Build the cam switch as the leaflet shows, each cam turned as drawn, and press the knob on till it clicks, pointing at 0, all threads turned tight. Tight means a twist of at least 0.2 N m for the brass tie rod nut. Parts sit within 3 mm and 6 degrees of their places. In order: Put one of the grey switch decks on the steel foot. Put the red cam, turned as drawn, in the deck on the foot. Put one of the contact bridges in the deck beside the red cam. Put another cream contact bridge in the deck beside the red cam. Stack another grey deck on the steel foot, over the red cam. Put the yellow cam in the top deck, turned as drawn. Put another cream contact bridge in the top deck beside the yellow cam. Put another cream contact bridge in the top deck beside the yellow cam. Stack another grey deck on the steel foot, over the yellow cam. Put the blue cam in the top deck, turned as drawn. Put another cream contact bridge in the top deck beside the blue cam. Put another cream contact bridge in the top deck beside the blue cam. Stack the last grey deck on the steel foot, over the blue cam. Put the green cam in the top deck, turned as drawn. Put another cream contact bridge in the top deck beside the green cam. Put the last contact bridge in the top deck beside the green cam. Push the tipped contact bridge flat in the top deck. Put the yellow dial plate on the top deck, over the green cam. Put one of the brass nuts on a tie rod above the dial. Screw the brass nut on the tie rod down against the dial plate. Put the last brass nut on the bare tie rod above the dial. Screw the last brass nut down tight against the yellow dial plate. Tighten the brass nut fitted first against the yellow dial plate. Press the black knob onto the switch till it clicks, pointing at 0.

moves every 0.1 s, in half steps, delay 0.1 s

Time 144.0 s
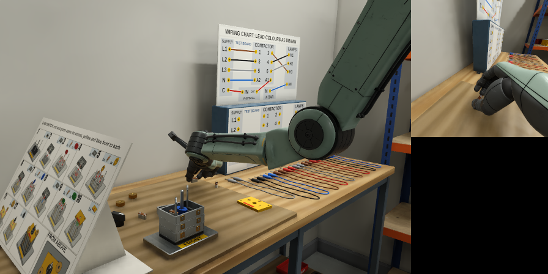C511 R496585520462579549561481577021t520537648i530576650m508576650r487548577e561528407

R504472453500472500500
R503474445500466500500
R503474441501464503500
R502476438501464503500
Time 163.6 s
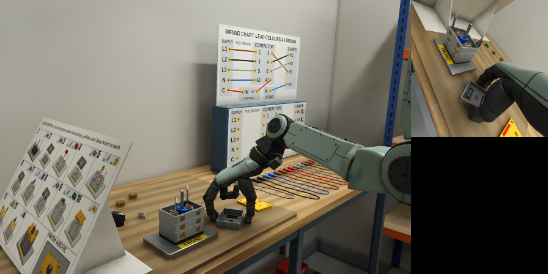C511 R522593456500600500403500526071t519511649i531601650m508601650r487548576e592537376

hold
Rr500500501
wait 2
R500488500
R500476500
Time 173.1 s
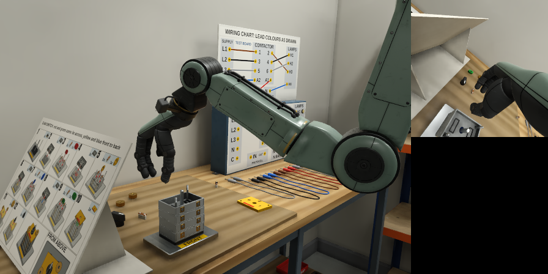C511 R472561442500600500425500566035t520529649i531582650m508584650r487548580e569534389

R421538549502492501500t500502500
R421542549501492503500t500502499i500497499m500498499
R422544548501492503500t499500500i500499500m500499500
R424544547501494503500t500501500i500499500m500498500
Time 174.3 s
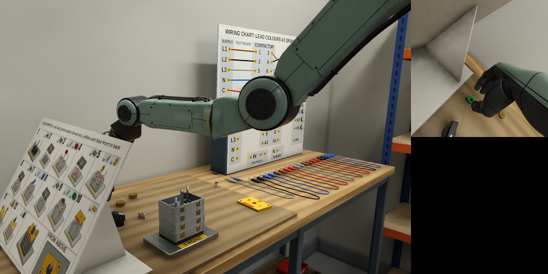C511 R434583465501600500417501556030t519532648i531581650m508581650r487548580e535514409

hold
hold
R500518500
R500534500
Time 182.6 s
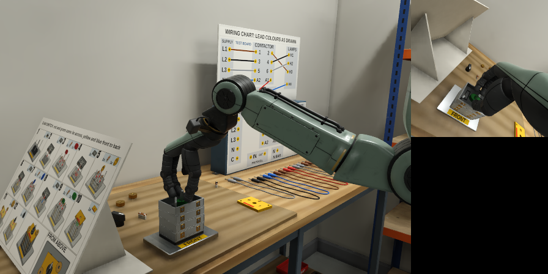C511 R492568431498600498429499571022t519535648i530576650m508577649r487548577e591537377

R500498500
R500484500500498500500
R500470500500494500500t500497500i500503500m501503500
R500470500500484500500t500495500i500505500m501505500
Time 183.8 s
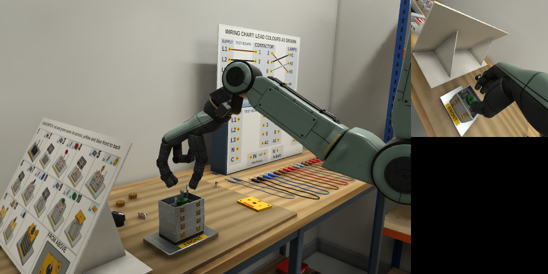C511 R492561431499600499405499530033t519531648i531582650m509582649r487548579e587537380

R500498500500464500500
R500498500500466500500
R502498501500466500500
R503498499500464500500
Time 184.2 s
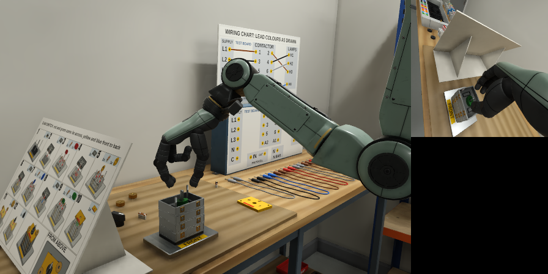C511 R492560430499600499400499503033t519531648i531582650m509582649r487548579e584537383

R500498500501464498500
R500498500501466498500
R500498500500466500500
R501500498498464499500
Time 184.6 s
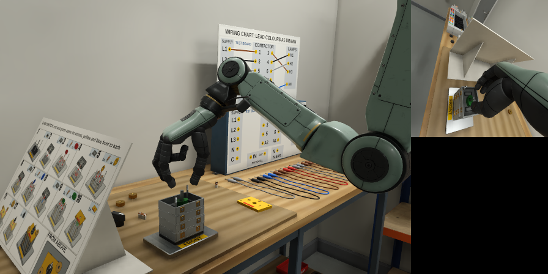C511 R492560430500600500403500476033t519531648i531582650m509582649r487548579e579536388

R502500501498464499500
R502502501500468500500
R500504500500472500500
R501506498501478498500
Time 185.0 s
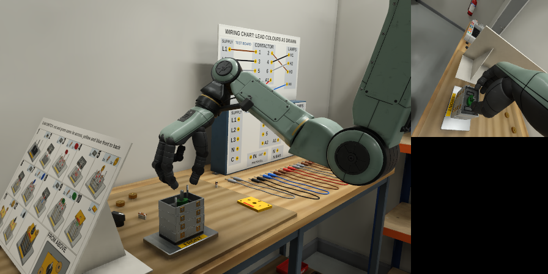C511 R493560430500600500412500452033t519531648i531582650m509582649r487548579e575535393

R500506500501484498500
R500506500500492500500
hold
hold
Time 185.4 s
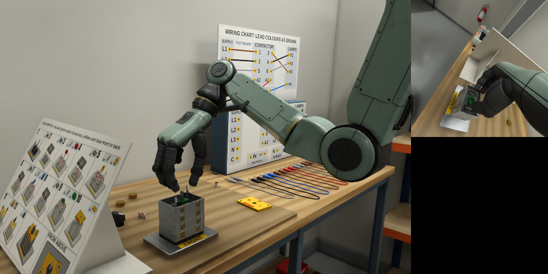C511 R493561430500600500417500444033t519531648i531582650m509582649r487548579e572534396

hold
R500512500
R500526500
R501534498
R501536498
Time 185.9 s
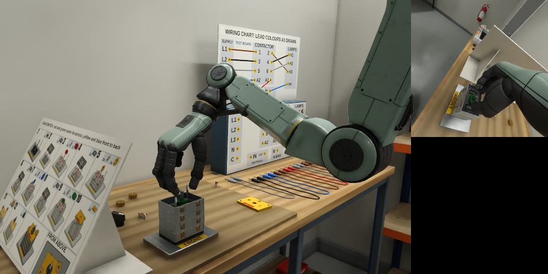C511 R492564430500600500417500444033t519531648i531582650m509582649r487548579e573534395

R500530500
R500518500
R500508500
hold
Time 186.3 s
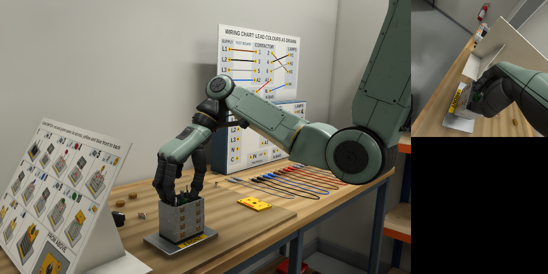C511 R493570430500600500417500444033t519531648i531582650m509582649r487548579e574535394

hold
hold
Rt500501500m499499500
Rt500505500i500496500m500496500
hold
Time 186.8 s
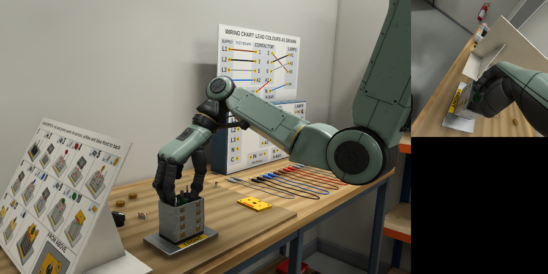C511 R493571430500600500417500444032t519531648i531582650m508582649r487548579e574535393

Rm500496500
Rt500501500i500501500m499500500
Rt500501500i500501500r500500498
Rt500502500i500499500m500499500r500500497
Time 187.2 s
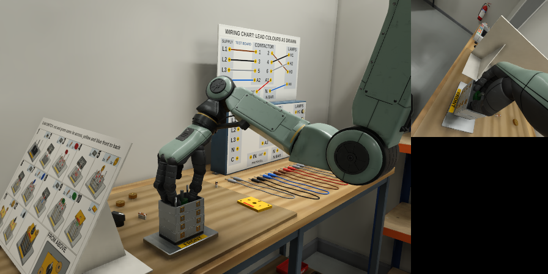C511 R493571430500600500417500444025t519534648i531579650m508578650r487548579e574535394

Rr500500497
R500500500500498500500r500501497
R500500500500492500500t500503500m500498500
R500500500500486500500i500499500
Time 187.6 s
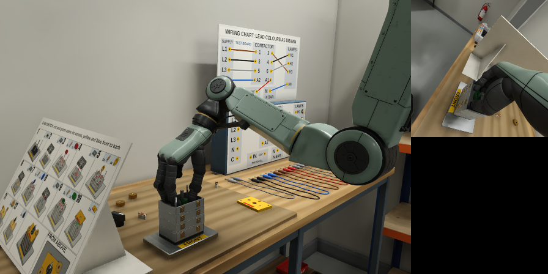C511 R493571430500600500418500443024t519535649i531579650m508578650r487549576e574535394

R499500502500490500500t500503499i500498500
R500500500500496500500
Rt500501500i500499500m500500499
Rt500499500i500501500m500501500
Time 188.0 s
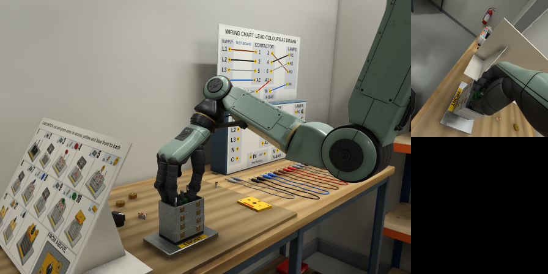C511 R492571431500600500422500438023t520536649i531578650m508577650r487549575e573534395

hold
Rt500499500i500502500m500502501
Rt500498500i500502500m500502500
Rt500496500i500505500m500504500
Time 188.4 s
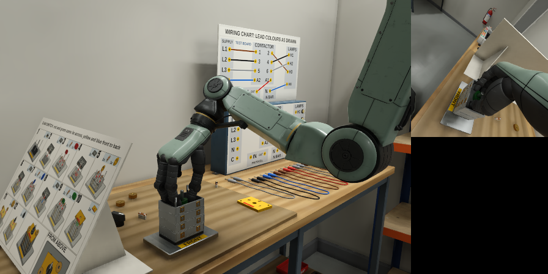C511 R492571430500600500422500438026t520534649i531579650m508578650r487549575e573534395

Ri500505500
Ri500505500
hold
Rm500501500
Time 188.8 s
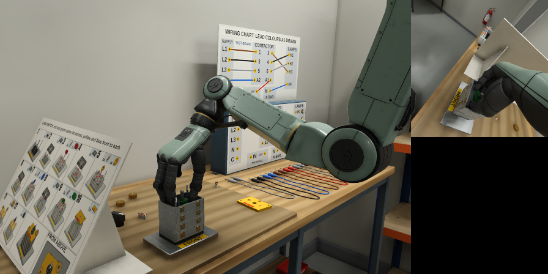C511 R492571430500600500422500438033t519531649i530584650m508581650r487549575e573534395

Ri500499500
Rm500501500
hold
Ri500499500m500501500
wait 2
Rt500502500i500499500m500499500r500499505
Rt500505500i500495500m500495500
hold
Ri500495500m500496500
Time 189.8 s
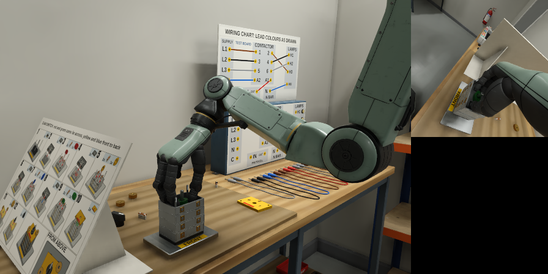C511 R492571430500600500422500438028t519533649i530581650m508579650r487548579e573534395

Ri500499500m500499500
Rt500502499r500500498
Rt500504499i500499499m500499499r500500497
Rr500500496
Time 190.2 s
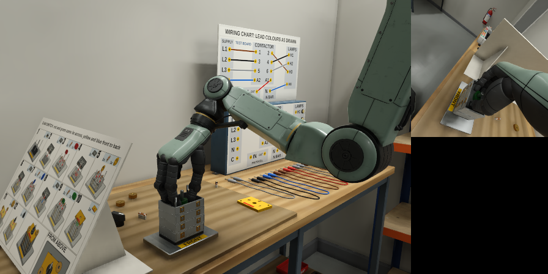C511 R492571430500600500422500438025t519535649i530579650m508578650r487548579e573534395

Ri500499500
R500500500500508500500m500499500r500501498
R500500500500516500500
R501500498500512500500
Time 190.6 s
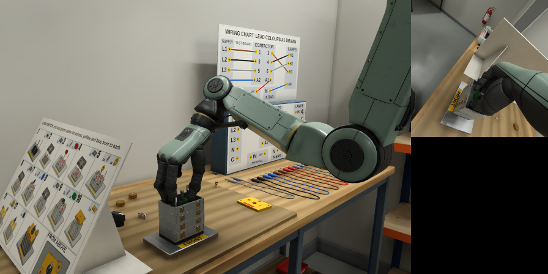C511 R492571431500600500419500441023t519536648i530579650m508577649r487549575e574534394

Rt500502500
Rt500501500
Rt500499500i500501500m500501500
hold
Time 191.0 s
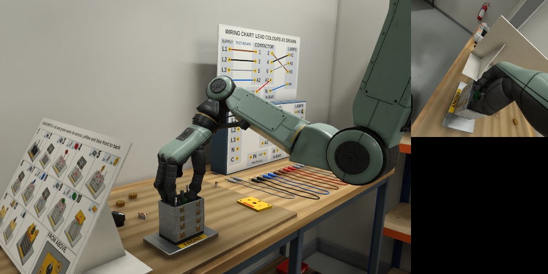C511 R493571430500600500417500444023t519536649i530579650m508577650r487549575e574535393

Rt500499500i500502500m500502500
Rt500498500i500502500m500502500
Rt500497500i500503500m500503500
Ri500502500r500500501
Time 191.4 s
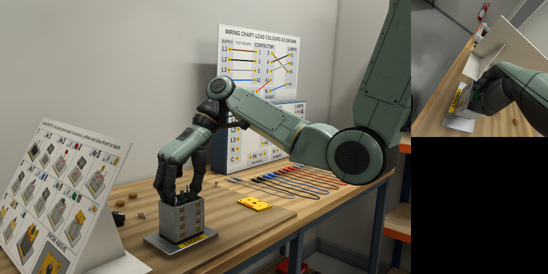C511 R493571430500600500417500444028t519533649i530581650m508580650r487549575e574535393

Rt500498500i500501500
Rr500499501
hold
Rr500499501
Rt501499500m500501500r500500503
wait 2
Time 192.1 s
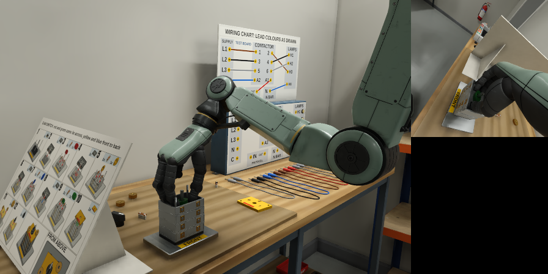C511 R493571430500600500417500444032t519531649i530582650m508581650r487548577e574535393

R500482500
R499462502
R495442506498504499500
R489432512496510500500r500500501
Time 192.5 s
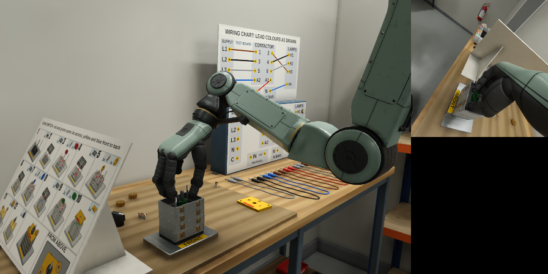C511 R492567430500600500417500444033t520531649i530582650m508582650r487549579e574534394

R477450524492518498500i500499500m500499500
R467480535487524498500
R461508541485528499500
R458526542485530499500
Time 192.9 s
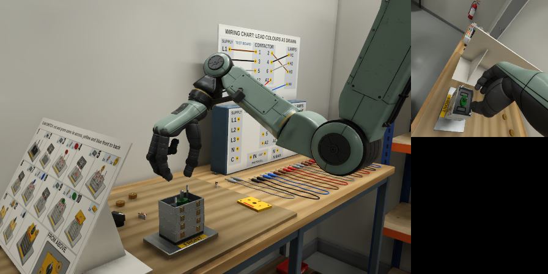C511 R487557436501600493410498457032t520531649i530581650m508581650r487549580e567531402

R460540543487532500500
R460546543487534503500
R460552543487534503500
R460556543487532503500
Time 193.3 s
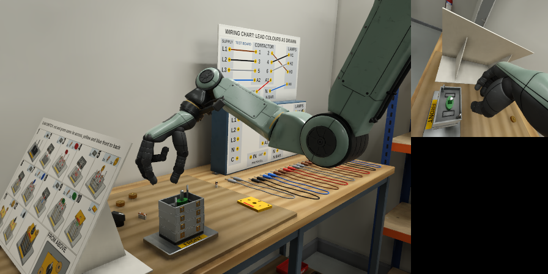C511 R477565445498598481402494481032t520531649i530581650m508581650r487549580e565530406

R460558543488532505500
R461560541488534505500
R465558538490532506500
R468554535492528507500
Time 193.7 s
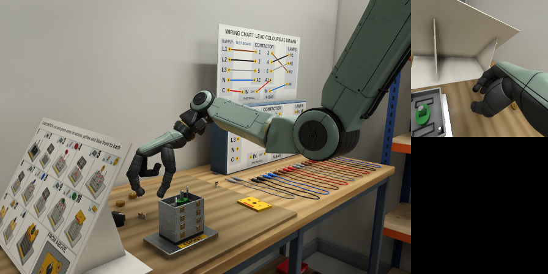C511 R469576452492596473400492503032t520531649i530581650m508581650r487549580e562528409

R478548525495522506500
R487536516498514504500
R495522506
hold
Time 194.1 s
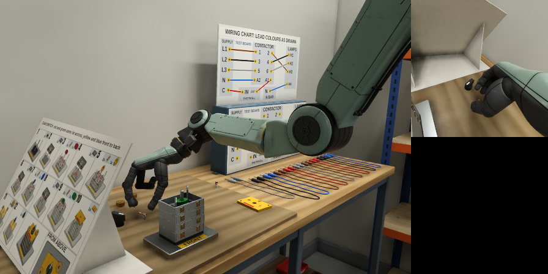C511 R464586458484594470402489519032t520531649i530581650m508581650r487549580e561526411

hold
hold
R500510500500502500500
R501520498
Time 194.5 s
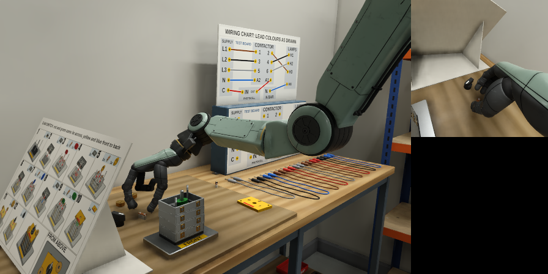C511 R464587458483594470403489519032t520531649i530581650m508581650r487549580e561526411

R501522498
R500516500
R500508500
hold
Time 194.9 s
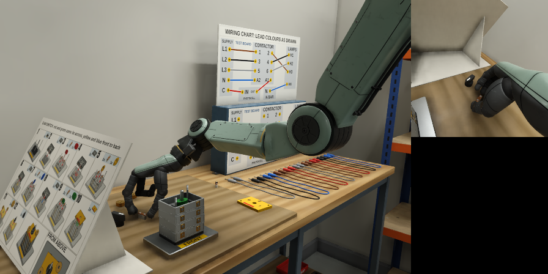C511 R464591458483594470403489520032t520531649i530581650m508581650r487549580e560526411

hold
Rt500501500i500498500m500499500
Rt500504500i500495500m500496500
Rm500496500
Rt500504500i500495500m500496500
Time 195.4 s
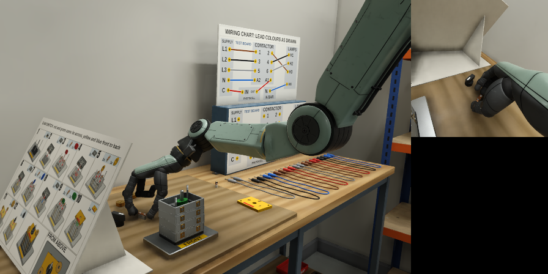C511 R464591458483594470403489520029t520532649i530579650m508580650r487549580e560526411

Rt500504500m500497500
Rt500501500i500499500m500499500r500500499
Rm500499500r500499500
Rt500501500i500499500
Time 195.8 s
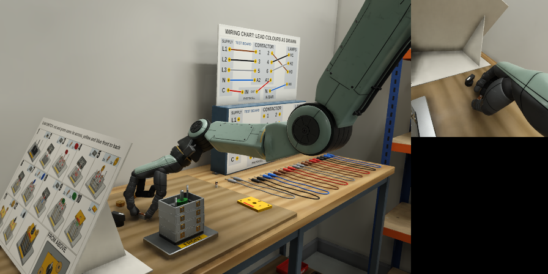C511 R464591458483594470403489520021t520536649i530575650m508576650r487549579e560526411

Rr500500499
Rr500501498
R500498500t500502500i500499500m500499500r500501498
R500490500r500500498
R500480500i500499500m500498500
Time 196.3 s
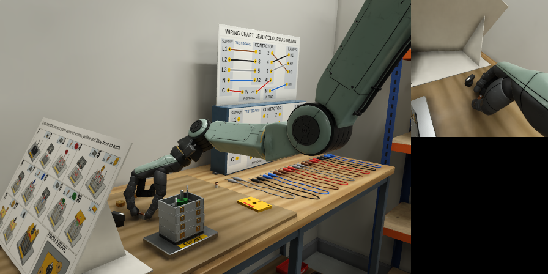C511 R464591458483594470403489520020t520536649i530573650m508576650r487549578e560526411

R500476500
R500476500
R500484500i500499500m500498499
hold
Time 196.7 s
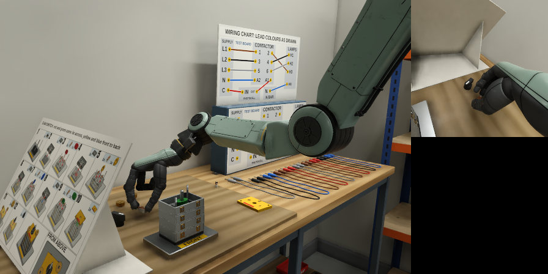C511 R464586458483594471403489520019t520536649i530573650m508576650r487549576e561527410

hold
Rr500500501
R500502500
R500512500
R500522500
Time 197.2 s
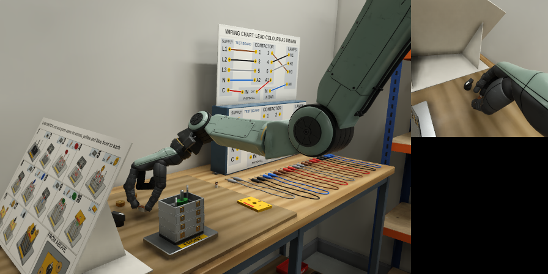C511 R464586458483594470403489520018t520536649i530572650m508575650r487549577e561527410

R500524500
R501522503m500499500
Rt500501500
R500504500t500499500m500501500
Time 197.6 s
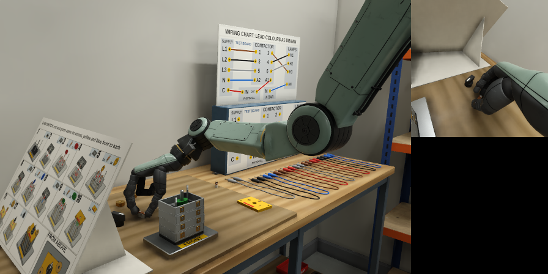C511 R464591458483594470403489520018t520536649i530572650m508575650r487549577e560526411

Ri500501500
Rt500499500i500502500m500501500
Rt500498500m500501500
Rt500496500i500504500m500503500
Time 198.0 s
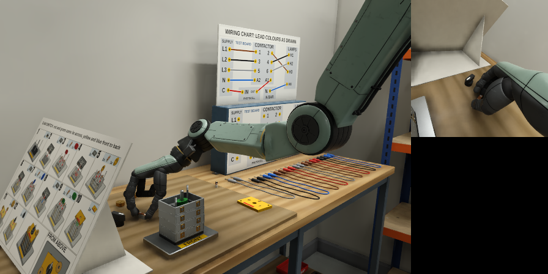C511 R464592458483594470403489520021t520535649i530573650m508577650r487549577e560526411

Rt500495500i500508500m500506500r500500501
Rm500504500
Rt500499500r500500502
hold
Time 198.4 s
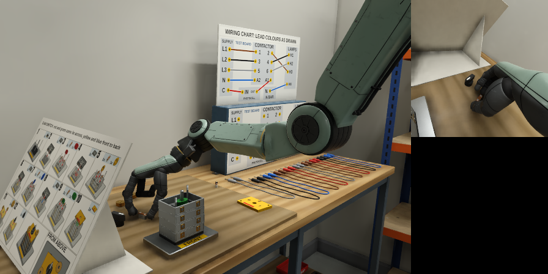C511 R464592458483594470403489520032t520530649i530581650m508582650r487548579e560526411

hold
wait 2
R500488500
R500478500
R502480501
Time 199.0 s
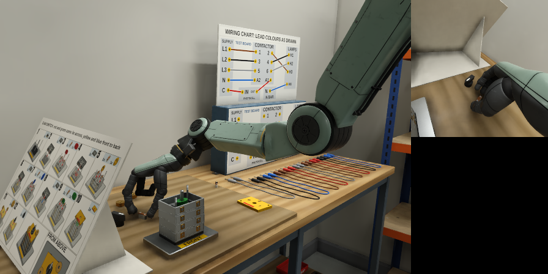C511 R463590458483594470403489520032t520531649i530581650m508582650r487549579e560526411

R502486501500498500500
R501492503
hold
R500500500
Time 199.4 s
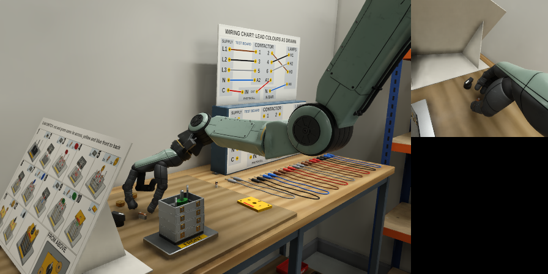C511 R464587459483594470403489520032t520531649i530581650m508582650r487549579e561526411

hold
hold
R498510499
R498518499
R500520500
